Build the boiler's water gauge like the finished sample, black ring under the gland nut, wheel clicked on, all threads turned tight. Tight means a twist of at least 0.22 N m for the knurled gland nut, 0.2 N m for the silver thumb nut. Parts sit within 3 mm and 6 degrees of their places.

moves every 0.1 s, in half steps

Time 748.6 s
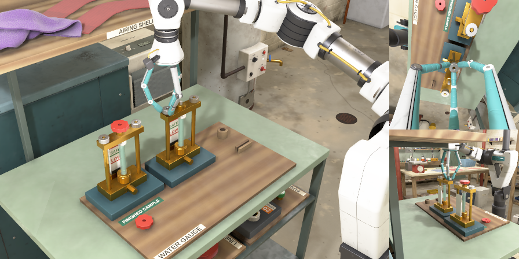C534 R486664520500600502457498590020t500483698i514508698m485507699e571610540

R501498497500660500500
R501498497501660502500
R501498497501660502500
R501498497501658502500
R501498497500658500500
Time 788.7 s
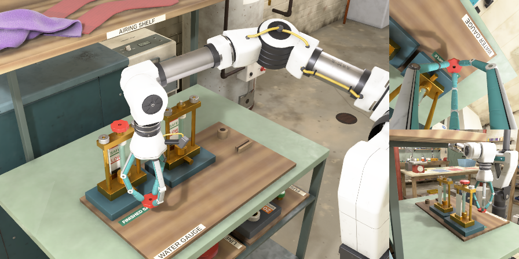C534 R479698475500600500454500411029t500480697i520509698m482512698e555615521

R564396587500504500500
R565400591
R564400594500504500500
R558402596
R552402598499504498500e577456552
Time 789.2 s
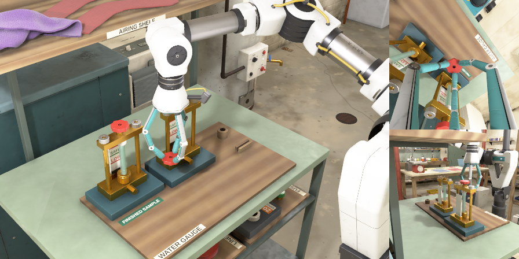C534 R491679493499600500452500412029t500480697i520509698m482512698e570604536

R543400599
R534400603500504500500
R522402603
R507406606
R496420600500502500500
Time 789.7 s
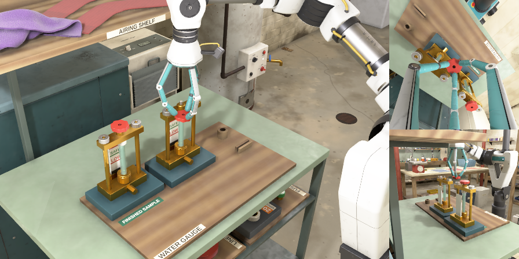C534 R498659514499600499450499413029t500480697i520509698m482512698e582596543

R489442590
R490474570502502499500
R491504547502502499500
R495520525
hold
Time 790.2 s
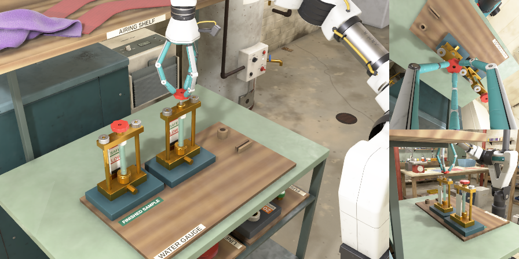C534 R496654528499600499449499414029t500480697i520509698m482512698e583597543

hold
hold
hold
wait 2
R499498496
R498500494
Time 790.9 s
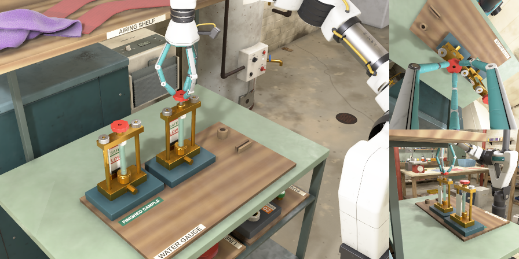C534 R496656529499600499449499414029t500480697i520509698m482512698e583597544

hold
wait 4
R501498497
R501502497498500501500
R501506497
R501510497
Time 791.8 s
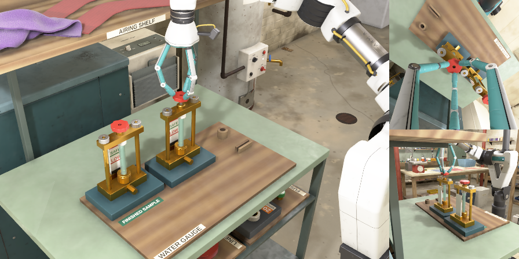C534 R495656528499600499449499414029t500480697i520509698m482512698e583598544

R501512497
R501512497
R499514496
R499510496
hold
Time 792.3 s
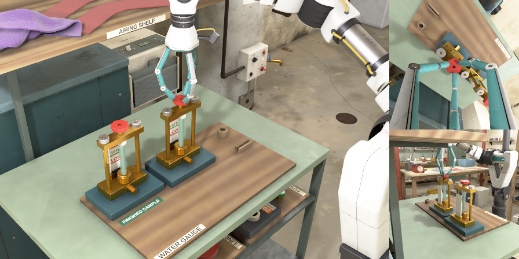C534 R495659528499600499449498414029t500480697i520509698m482512698e583599545

hold
R501510497
R501516497
R501522497
R499528496
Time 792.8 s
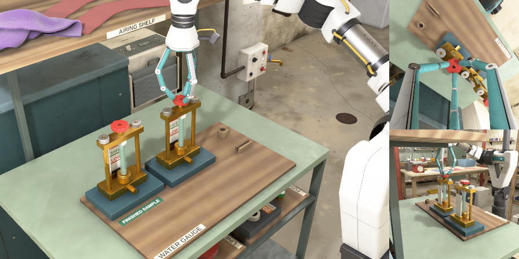C534 R495659528498600499449498414029t500480697i519510698m482512698e583599545

hold
R499528496
hold
hold
R499518496
R501508497
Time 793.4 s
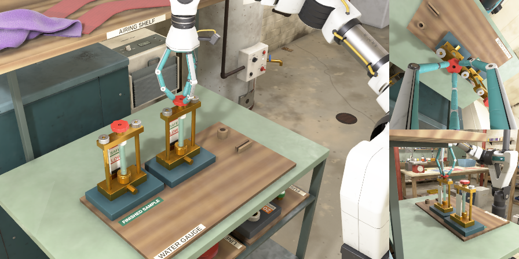C534 R495659528498600499449498414029t500479697i519509697m482512698e583599545

R501500497
R501494497
R501492494
hold
hold
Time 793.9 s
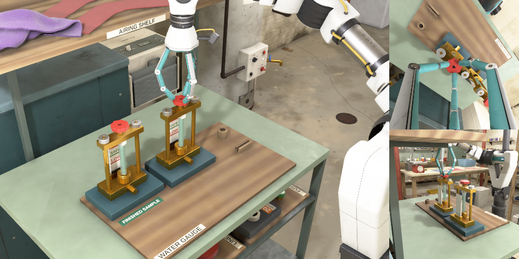C534 R495659528499600499449498414029t500479697i519509698m482512698e583599545

R502490496
hold
R502488496
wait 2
R501490497t500519494i474487489m525484489
R501492497t500506498i488495496m510493496
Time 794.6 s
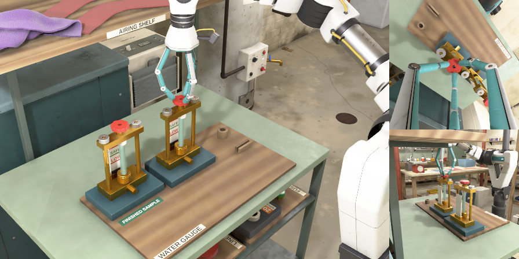C534 R495659528499600498449498414029t500479697i519509698m482512698e584599545

Rt500491501i505505500m493502500
R501494497t500485502i511508501m487506501
R501498497t500484502i514509502m486508502
R499500496t500493501i508505501
R499482496t500499500m498501500
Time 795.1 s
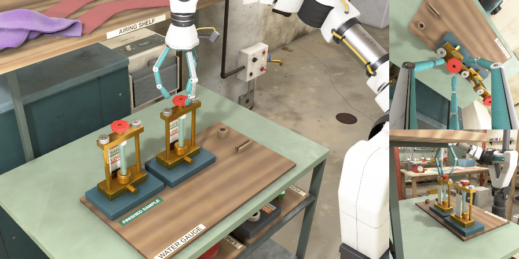C534 R495658529499600499449498414059t500464699i531518699m469518699e583599545

R503462493
R513446484i499500500
R526444470
R545452450
R563464433
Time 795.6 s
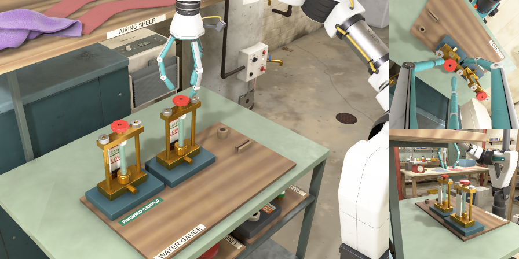C534 R500649524499600499449498414058t500464699i530518699m469517699e585595544

R573478423
R572486424
R561492437
R545494452
R527496469
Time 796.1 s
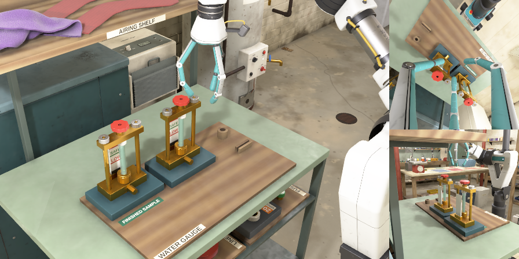C534 R512647512498600499449498414058t500464699i530518699m469517699e593590546

hold
hold
hold
hold
hold
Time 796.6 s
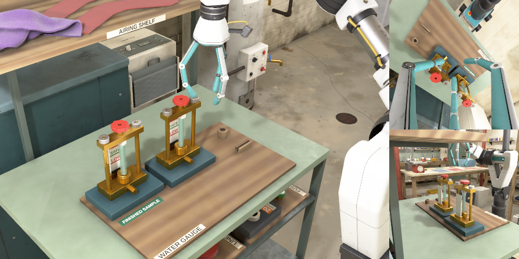C534 R513647511499600499449498414058t500464699i530518699m469517699e594590546

hold
hold
hold
hold
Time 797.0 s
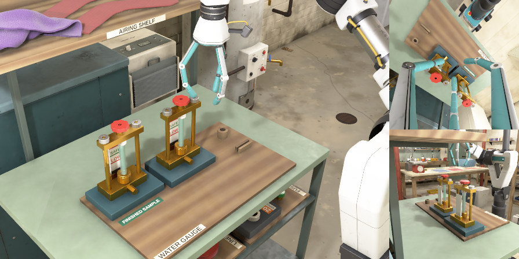C534 R513647511499600499449498414058t500464699i530518699m469517699e594590546

hold
hold
hold
hold
hold
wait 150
done
